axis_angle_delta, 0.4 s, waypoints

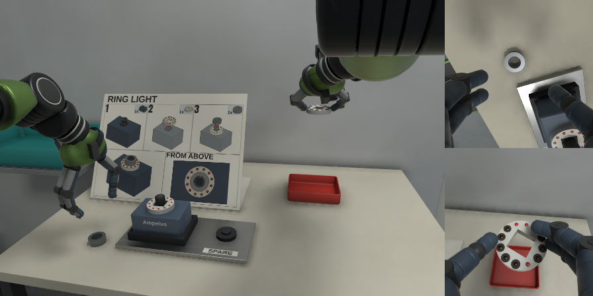R 765 -227 246, 80 1 -60, 11 -99 12, 44, tips 0 -32 145, 12 22 145, -12 36 147. L 489 222 102, 0 0 -100, 92 -40 0, 67, tips 0 42 145, 12 -42 147, -12 -42 147. Base. Camera -17 -187 419, 91 23 -34, 23 -97 -5

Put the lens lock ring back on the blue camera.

right position: 0.1 0.0 0.0; gripper: 2.9; thumb: 0.0 1.0 -0.2; index: 0.0 -0.1 0.0; middle: 0.0 -1.8 -0.4
left position: -0.3 0.9 -4.3; rotation: 0.37 -0.55 0.75 0.7; gripper: 6.7; thumb: 0.0 0.0 0.0; index: 0.0 0.0 0.0; middle: 0.0 0.0 0.0
base: 0.0 0.0 0.0
